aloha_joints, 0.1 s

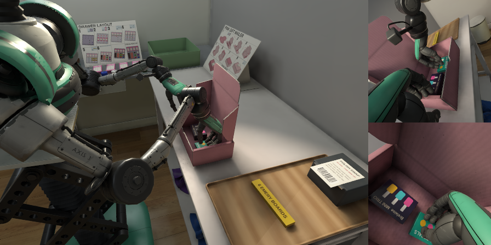R joints 42 17 -49 91 23 -89 47, 500 -40 812, -27 1 -96, 96 0 -27, 12, tips 15 33 124, 21 60 125, 4 61 125, -13 61 122, -28 63 109. L joints 10 30 -12 117 59 -70 -34, 444 122 866, 12 -16 -98, -52 83 -20, 34, tips 15 -22 124, 21 -71 125, 4 -71 125, -12 -72 122, -28 -74 110. Torso joints 271. Base. Camera 274 -613 1346, 20 78 -59, 96 -27 -3
[0.180, 0.528, -0.206, 2.035, 1.027, -1.222, -0.587, 0.35, 0.015, -0.022, 0.124, 0.021, -0.071, 0.125, 0.004, -0.071, 0.125, -0.012, -0.072, 0.122, -0.028, -0.074, 0.110, 0.738, 0.301, -0.855, 1.594, 0.405, -1.549, 0.815, 0.13, 0.015, 0.033, 0.124, 0.021, 0.060, 0.125, 0.004, 0.061, 0.125, -0.013, 0.061, 0.122, -0.028, 0.063, 0.109, 0.271, 0.000, 0.000, 0.000]

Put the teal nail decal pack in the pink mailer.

[0.184, 0.528, -0.213, 2.019, 1.022, -1.228, -0.585, 0.36, 0.015, -0.022, 0.124, 0.021, -0.071, 0.125, 0.004, -0.073, 0.127, -0.013, -0.073, 0.122, -0.028, -0.075, 0.109, 0.751, 0.285, -0.858, 1.561, 0.403, -1.538, 0.809, 0.16, 0.015, 0.033, 0.124, 0.021, 0.066, 0.127, 0.004, 0.062, 0.126, -0.013, 0.061, 0.122, -0.028, 0.063, 0.109, 0.270, 0.000, 0.000, 0.000]
